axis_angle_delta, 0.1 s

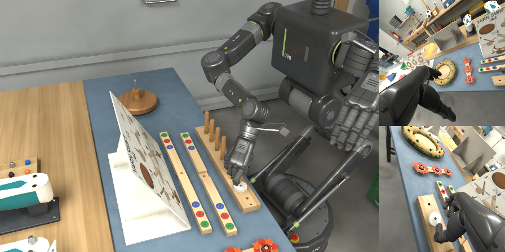R 449 216 60, 0 0 -100, 86 52 0, 25, tips 15 19 109, 16 74 108, 6 43 74, -10 40 65, -21 39 59. L 362 464 384, 0 0 -100, -96 -29 0, 96, tips 15 12 123, 21 -106 124, 4 -106 125, -13 -107 122, -28 -104 102. Base. Camera 990 866 852, -39 -72 -58, -88 47 0

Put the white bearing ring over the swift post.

right position: 0.0 -0.1 0.0; rotation: 0.72 0.06 -0.69 0.2; gripper: 3.1; thumb: 0.1 -0.4 -0.2; index: 0.0 0.5 -0.1; middle: 0.0 0.0 0.1; ring: 0.0 0.0 0.1; little: 0.0 0.0 0.1
left position: 0.0 0.0 0.0
base: 0.0 0.0 0.0
